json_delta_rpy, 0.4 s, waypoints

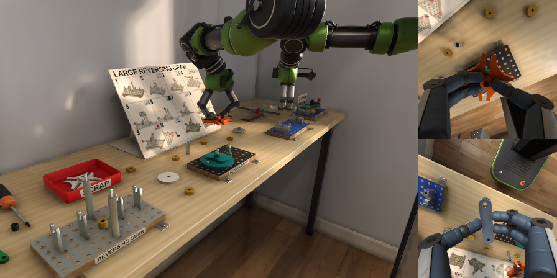R 331 -200 953, 0 0 -100, -48 88 0, 13, tips 0 -16 129, 12 15 130, -12 14 130. L 469 -27 934, 1 1 -100, -58 -81 -1, 12, tips 0 15 129, 12 -14 130, -12 -14 131. Base. Camera -21 654 1177, 57 -74 -35, -79 -62 2

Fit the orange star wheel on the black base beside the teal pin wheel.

{"right": {"position": {"x": -0.9, "y": 0.0, "z": 0.4}, "rotation": {"roll": -0.1, "pitch": 0.0, "yaw": 0.0}, "grip": 0.00, "thumb": {"thumb_x": 0.0, "thumb_y": 5.5, "thumb_z": -2.7}, "index": {"index_x": 0.0, "index_y": -4.5, "index_z": -2.2}, "middle": {"middle_x": 0.0, "middle_y": -5.6, "middle_z": -2.8}}, "left": {"position": {"x": -46.4, "y": -9.2, "z": -56.4}, "rotation": {"roll": 1.0, "pitch": -0.8, "yaw": -8.0}, "grip": 0.00, "thumb": {"thumb_x": 0.0, "thumb_y": -3.9, "thumb_z": -2.1}, "index": {"index_x": 0.0, "index_y": 3.3, "index_z": -1.8}, "middle": {"middle_x": 0.0, "middle_y": 4.8, "middle_z": -2.5}}, "base": {"forward": 0.1, "left": -0.1, "turn_left": 0.0}}
